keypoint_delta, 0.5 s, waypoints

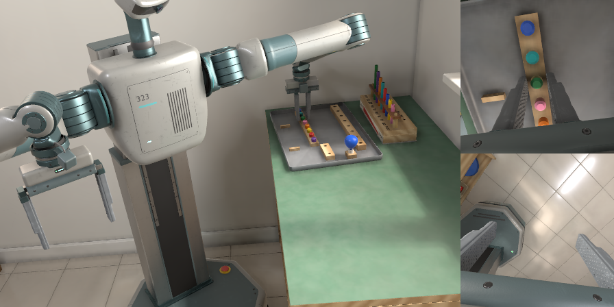R -382 545 751, 0 100 0, -85 0 -53, 128. L 214 800 1734, 0 100 0, 100 0 6, 31. Base. Camera 833, -6 48 88, 99 12 0

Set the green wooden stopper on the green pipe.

R500500500500500500500500500 L502481501468501498530501502 B500500500
